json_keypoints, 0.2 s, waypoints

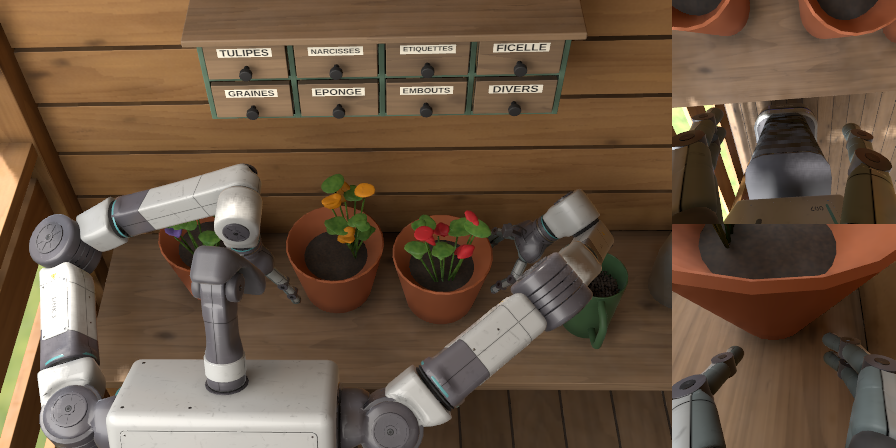R 671 -481 676, -2 64 -77, 99 14 9, 88, tips 0 -54 146, 12 50 147, -12 53 147. L 463 -8 878, 1 -1 -100, -13 -99 1, 126, tips 0 75 145, 12 -74 147, -12 -74 147. Camera -469 -264 2260, 62 6 -78, 3 -100 -5
{"right": {"points": [673.4, -558.2, 767.7, 617.3, -488.7, 671.0, 724.3, -473.8, 680.4], "thumb": [0.0, -54.2, 145.9], "index": [11.5, 49.9, 146.6], "middle": [-11.5, 52.7, 146.5]}, "left": {"points": [462.2, -7.4, 998.4, 453.9, -80.7, 878.8, 472.6, 64.2, 877.9], "thumb": [0.0, 75.1, 145.4], "index": [11.5, -74.0, 146.6], "middle": [-11.5, -74.0, 146.6]}}

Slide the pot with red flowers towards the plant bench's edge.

{"right": {"points": [685.4, -570.9, 764.5, 628.3, -506.2, 665.7, 731.5, -486.1, 675.7], "thumb": [0.0, -52.1, 145.9], "index": [11.5, 49.8, 146.7], "middle": [-11.5, 50.6, 146.8]}, "left": {"points": [462.1, -7.3, 998.7, 453.7, -80.7, 879.2, 472.4, 64.2, 878.2]}}
